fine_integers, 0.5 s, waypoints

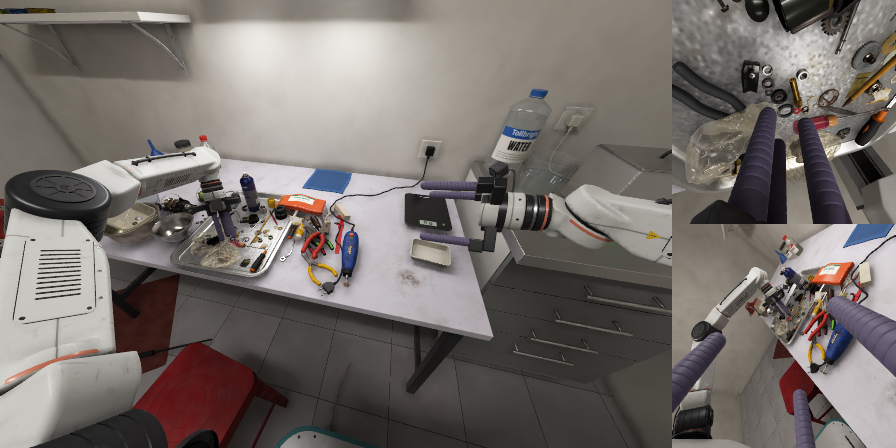R 562 -86 1027, 25 94 -25, 95 -29 -13, 116. L 599 514 774, -36 -25 -90, 21 -96 19, 28. Camera 137 20 1312, 74 17 -65, 23 -97 0
56219,-8631,102684,-16581,-11040,-11614,11600,59891,51359,77440,28461,2561,-5690,2761

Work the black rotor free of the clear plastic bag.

56238,-8605,102669,-16573,-11046,-11618,11600,59196,51788,77355,29075,-2012,-5823,4064
